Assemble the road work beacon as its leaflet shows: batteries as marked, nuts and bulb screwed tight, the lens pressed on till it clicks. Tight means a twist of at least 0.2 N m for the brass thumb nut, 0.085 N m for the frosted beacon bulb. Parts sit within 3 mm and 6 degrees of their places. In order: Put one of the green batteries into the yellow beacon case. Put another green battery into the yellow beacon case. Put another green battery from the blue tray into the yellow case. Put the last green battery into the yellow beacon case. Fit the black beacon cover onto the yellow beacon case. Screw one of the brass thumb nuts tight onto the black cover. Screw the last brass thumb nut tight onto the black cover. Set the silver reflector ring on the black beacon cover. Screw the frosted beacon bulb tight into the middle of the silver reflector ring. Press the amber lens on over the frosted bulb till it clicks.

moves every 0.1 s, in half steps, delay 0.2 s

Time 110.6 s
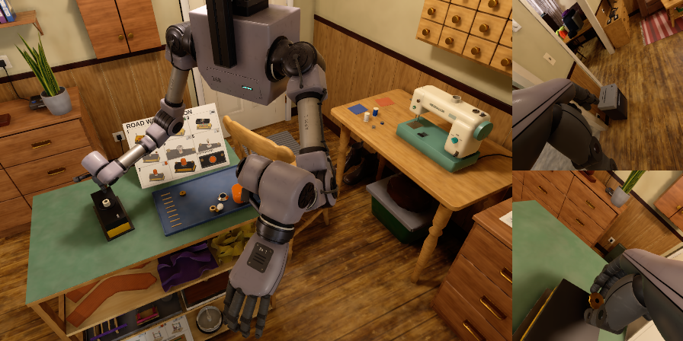C540 R329738515500600500435500576023t515527624i522566625m505565625r488543556l472540550e408679548 L492644336500600500557500582096t515512623i526395624m505394625r484394622l460398603e531650409

R500500500498388501500t500492500i501507500m500508500r500499505l501498505
R502500499498384501500t500494500i500504500r500499505l501498506
R502500499498386501500t500498500m500502500r500499505l500499505
R500498500498388499500r500499505l500499504
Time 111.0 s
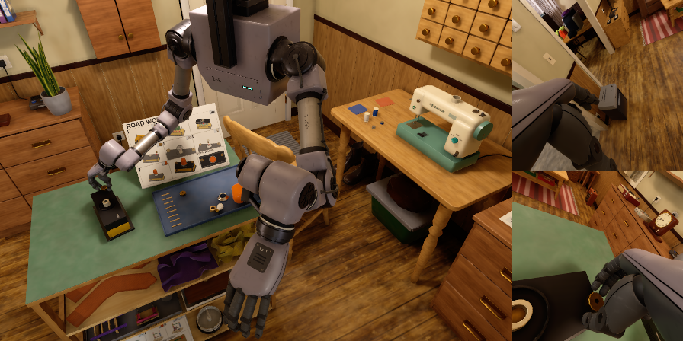C540 R329738516500600501400500505038t515520624i523573625m505573625r488542560l473538555e412675571 L492644336500600500557500582096t515512623i526395624m505394625r484394622l460398603e531650409

R499498502498396499500t500501500r500499504
R499498502496402499500
R501498502498408499500r500499501
R498498501498414499500
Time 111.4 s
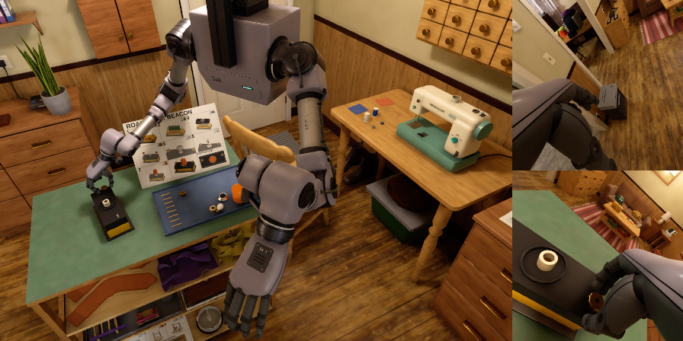C540 R329738516500600501424501435038t515520624i523573625m505573625r489541565l473537559e403663586 L492644336500600500557500582096t515512623i526395624m505394625r484394622l460398603e531650409

R498498501499420498500
R498498501499418498500
R498498501499416498500
R498498499499410498500t500502500i500498500m500498500
